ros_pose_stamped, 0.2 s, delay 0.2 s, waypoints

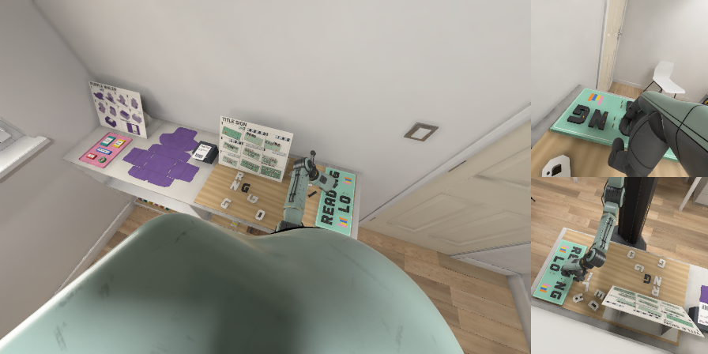R 669 117 69, 35 7 -94, 20 -98 0, 7, tips 22 38 129, 24 75 131, 8 53 90, -13 48 79. Base. Head 41 58. Camera 82 45 937, 40 34 -85, 65 -76 0
pose: {position: {x: 0.6686, y: 0.1168, z: 0.0686}, orientation: {x: -0.979, y: -0.097, z: -0.179, w: 0.016}}
gripper: {position: 0.0069}
thumb: {thumb_x: 0.0225, thumb_y: 0.0378, thumb_z: 0.1291}
index: {index_x: 0.0237, index_y: 0.0748, index_z: 0.1307}
middle: {middle_x: 0.0082, middle_y: 0.0527, middle_z: 0.0898}
ring: {ring_x: -0.0133, ring_y: 0.0485, ring_z: 0.0794}
base: {forward: 0.0000, left: 0.0000, turn_left: 0.000}
head: {pan: 0.708, tilt: 1.018}

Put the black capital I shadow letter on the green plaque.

pose: {position: {x: 0.6399, y: 0.1232, z: 0.0685}, orientation: {x: -0.975, y: 0.041, z: -0.217, w: -0.010}}
gripper: {position: 0.0063}
thumb: {thumb_x: 0.0225, thumb_y: 0.0376, thumb_z: 0.1290}
index: {index_x: 0.0238, index_y: 0.0746, index_z: 0.1305}
middle: {middle_x: 0.0081, middle_y: 0.0520, middle_z: 0.0897}
ring: {ring_x: -0.0133, ring_y: 0.0486, ring_z: 0.0793}
base: {forward: 0.0008, left: 0.0000, turn_left: 0.000}
head: {pan: 0.703, tilt: 1.017}
